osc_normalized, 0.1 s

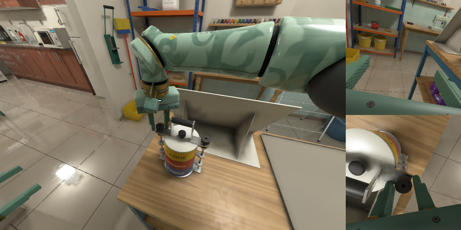R 457 148 190, 0 0 -100, -52 85 0, 32. L 222 503 76, 99 -15 -7, -15 -99 -2, 110. Base. Head 18 38. Camera 211 26 446, 75 24 -62, 30 -95 0

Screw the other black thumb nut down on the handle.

[0.003, 0.001, -0.003, 0.000, 0.000, 0.005, 1.00, 0.000, 0.000, 0.000, 0.000, 0.000, 0.000, -1.00, 0.000, 0.000, 0.000, 0.000, 0.000]
